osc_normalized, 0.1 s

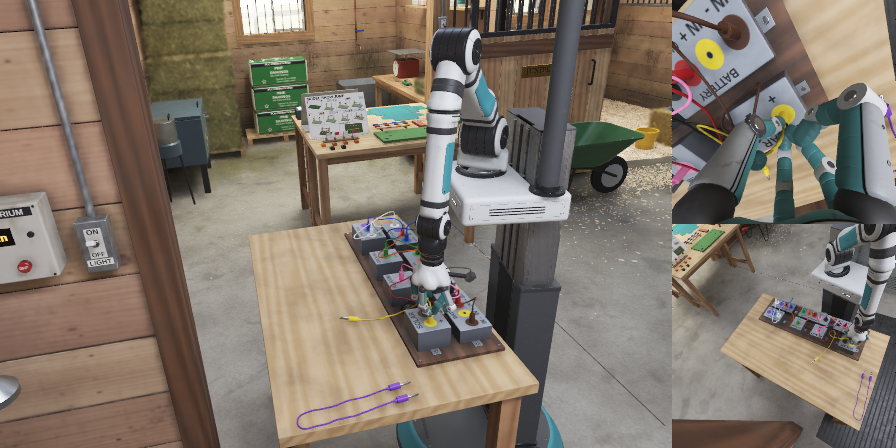R 256 287 106, 0 0 -100, 96 27 0, 2, tips 0 -11 148, 26 -8 109, 6 6 146, -4 7 146, -26 -8 108. Base. Camera 489 1400 891, 0 -91 -42, -100 2 -5

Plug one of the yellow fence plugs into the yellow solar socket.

[0.002, 0.001, 0.001, 0.000, 0.000, 0.000, 1.00, 0.000, 0.000, -0.009, 0.000, 0.000, 0.000, -0.008, -0.009, -0.005, 0.010, -0.020, -0.016, 0.000, 0.000, 0.000, 0.000, 0.000, 0.000]
